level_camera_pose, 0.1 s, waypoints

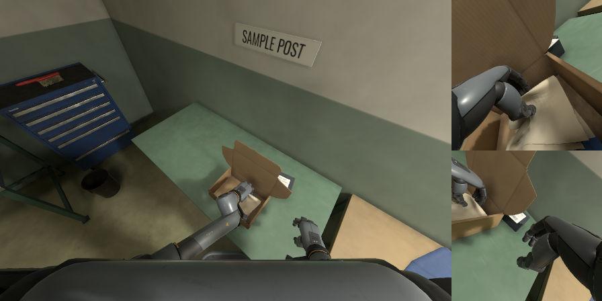R 286 679 113, 4 99 17, 30 -17 94, 36, tips 17 20 124, 26 73 125, 6 73 125, -15 73 121. L 110 778 308, 15 97 17, -64 23 -74, 31, tips 17 -23 123, 26 -70 124, 6 -70 124, -15 -70 121. Base. Head 0 52. Camera 835, 0 79 61, 100 0 0
R572670278504599517530483594036t500500500i500500500m500500500r500500500 L527694327515597517436523426031t500500500i500500500m500500500r500500500 B500500500 E500500

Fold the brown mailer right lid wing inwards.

R571670279504599517530483594037t500499500 L527687327515597518436523426030i500499500r500500499 E502501
